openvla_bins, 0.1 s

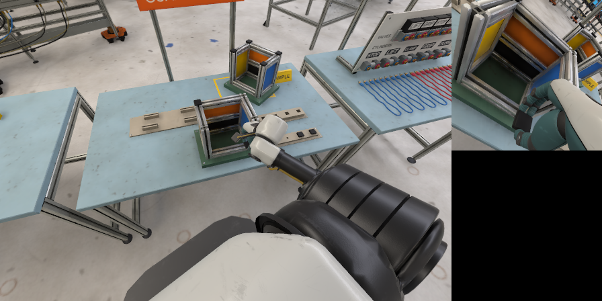R 91 -29 741, 0 57 82, -26 -79 55, 27, tips 15 27 124, 24 68 126, 7 69 125, -10 43 56, -22 41 51. Base. Head -35 55. Camera 766, 0 -57 -82

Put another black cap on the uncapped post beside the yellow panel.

112 119 122 128 128 128 32 128 128 128 128 128 128 128 128 128 128 128 128 128 128 128 128 128 128 128 128
